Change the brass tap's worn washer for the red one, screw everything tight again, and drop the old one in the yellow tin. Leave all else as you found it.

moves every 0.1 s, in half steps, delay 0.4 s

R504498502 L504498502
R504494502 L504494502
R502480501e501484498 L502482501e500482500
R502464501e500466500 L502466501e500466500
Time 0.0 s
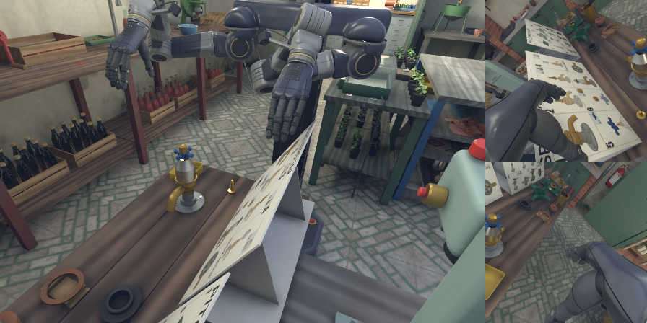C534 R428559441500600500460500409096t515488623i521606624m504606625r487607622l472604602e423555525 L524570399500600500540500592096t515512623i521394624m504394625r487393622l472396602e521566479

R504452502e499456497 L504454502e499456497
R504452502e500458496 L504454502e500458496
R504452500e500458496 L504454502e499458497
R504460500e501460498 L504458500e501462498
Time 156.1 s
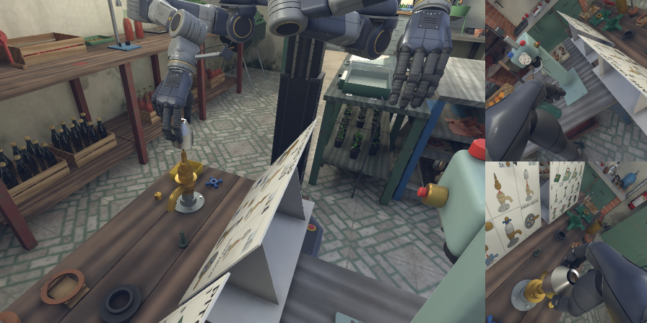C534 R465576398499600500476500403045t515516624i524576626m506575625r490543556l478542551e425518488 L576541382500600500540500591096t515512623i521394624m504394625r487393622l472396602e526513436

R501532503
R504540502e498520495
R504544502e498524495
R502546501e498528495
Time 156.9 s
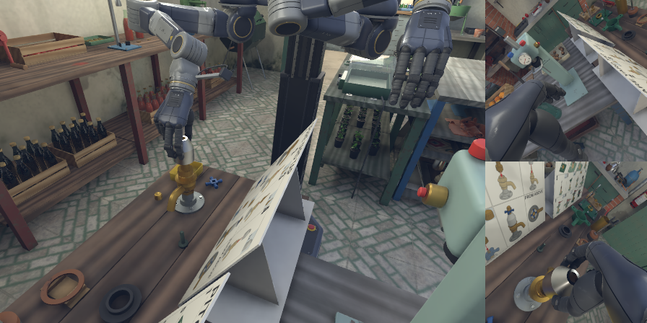C534 R464589398500600500476500403045t515516624i524576626m506575625r490543556l478542551e424524486 L576541382500600500540500591096t515512623i521394624m504394625r487393622l472396602e526513436

R503522504
R502516501
R502510501
R502504501
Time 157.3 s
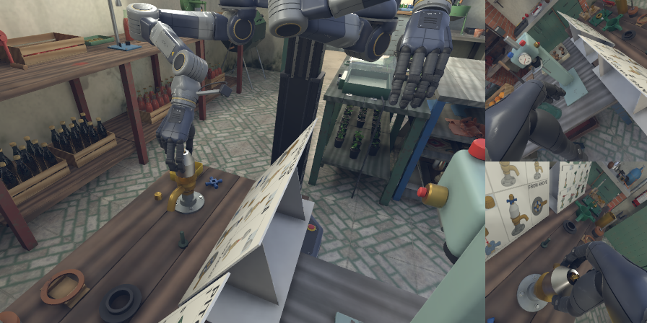C534 R464599397499600500476500403045t515516624i524576626m506575625r490543556l478542551e424531485 L576541382500600500540500591096t515512623i521394624m504394625r487393622l472396602e526514436

hold
hold
hold
Rt501509499i499495499m500496499
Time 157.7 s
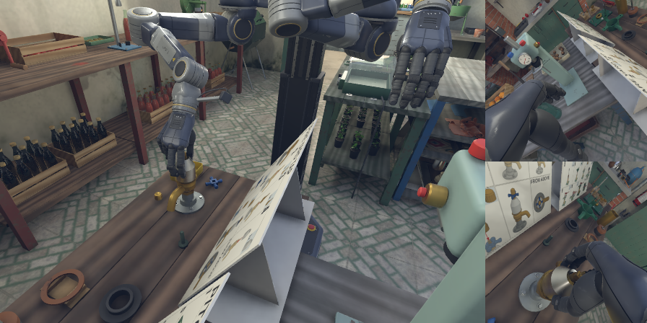C534 R464602397500600500476500403045t515516624i524576626m506575625r490543556l478542551e425533485 L576541382500600500540500591096t515512623i521394624m504394625r487393622l472396602e526514436

R502496501t500501500i500499500m500499500
Rt500499500i500502500m500502500
R502494501t500498500i500503500m500503500
R503486504t500497500i500504500m500504500
R503474504t500492500i500509500m500508500r500499502l500499501
R502458501500494500500i500509500m500509500r501497503l501498505
R502444501500490500500t500495500r500499505l500499504
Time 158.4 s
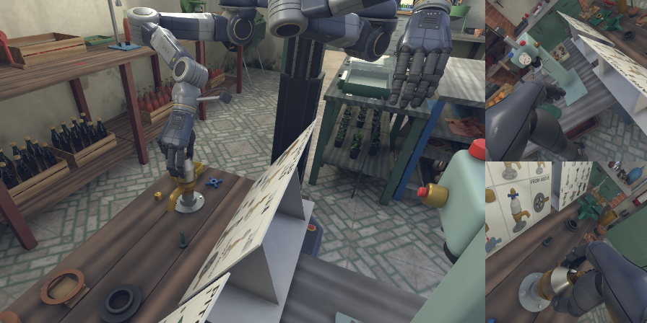C534 R464602397499600500476500403048t515514624i524577626m506576625r490543556l478542551e425533485 L576541382500600500540500591096t515512623i521394624m504394625r487393622l472396602e526514436

R504434502500488500500m500504500r500499503l501498504e498460513
R504432502500486500500r499501505l500499504e500460513
R503444504500486500500r500499505l501499504e500472513
R505458507500486500500r500499505e498484513
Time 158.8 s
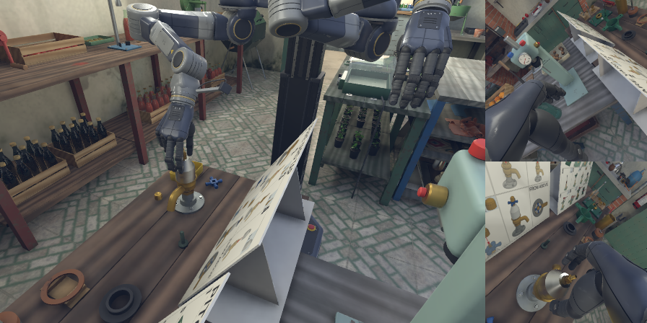C534 R464593397500600500480500402065t515506624i524587626m506586625r490541559l478540554e424528487 L576541382500600500540500591096t515512623i521394624m504394625r487393622l472396602e526514436

R513470518500486500500e495490518
R522484531500486500500l500500501e496494521
R531500545500486500500e494500524
R537516555500486500500e494508526
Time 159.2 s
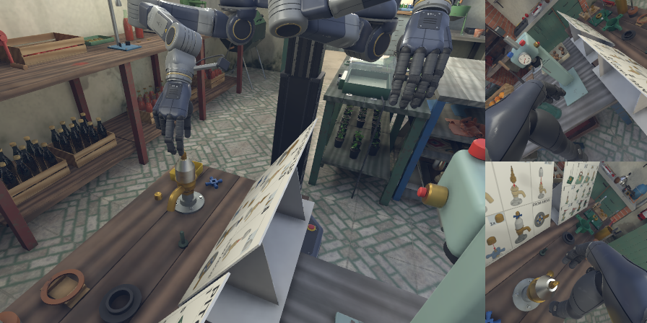C534 R465582398499600500489500401067t515506624i524588626m506587625r490541564l479539558e424522489 L576541382500600500540500591096t515512623i521394624m504394625r487393622l472396602e526514436

R539542556501486498500e493522523
R536564552501488498500e491534518
R531578545500488500500e492546512
R528588537500486500500
